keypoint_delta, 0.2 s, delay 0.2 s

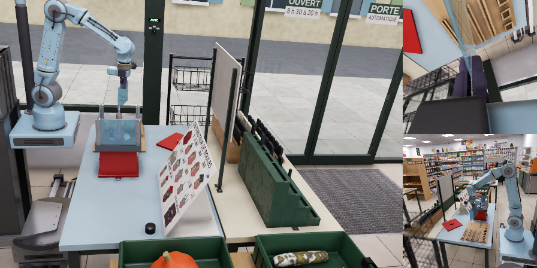R -336 546 1677, -3 100 0, -99 -3 13, 3. Base. Camera 1625, 4 42 91, 100 -9 0

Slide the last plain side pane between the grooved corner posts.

R509453414496501493511501508 B500500500
